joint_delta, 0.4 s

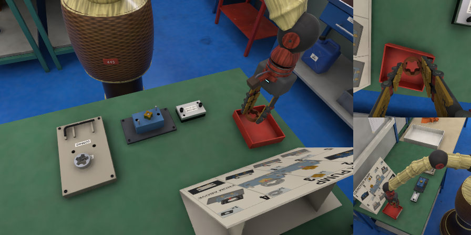R joints -43 44 19 69 0 47 -73, 555 487 86, 0 0 -100, -90 -45 0, 42. Torso joints 325. Base. Camera 953 166 619, -59 11 -80, 11 99 5

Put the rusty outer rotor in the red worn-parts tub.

R483541482451501523488491 B500500500
